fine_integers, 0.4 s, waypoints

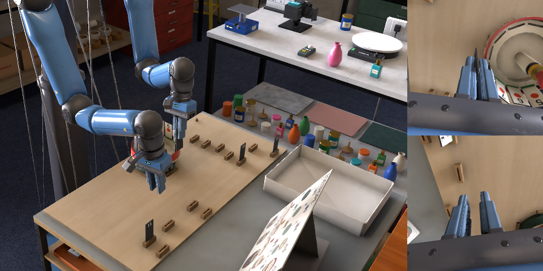R 567 -221 151, 5 10 -99, -99 -9 -6, 18. L 466 5 182, 9 -13 -99, -100 -1 -9, 6. Base. Camera 1314 -1081 1066, -48 69 -54, 80 60 6
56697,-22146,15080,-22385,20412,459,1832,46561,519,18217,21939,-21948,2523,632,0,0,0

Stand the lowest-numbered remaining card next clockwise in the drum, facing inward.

60603,-29509,12680,-21770,21619,884,1832,43278,-21,14907,21777,-21652,1069,32,11,12,1
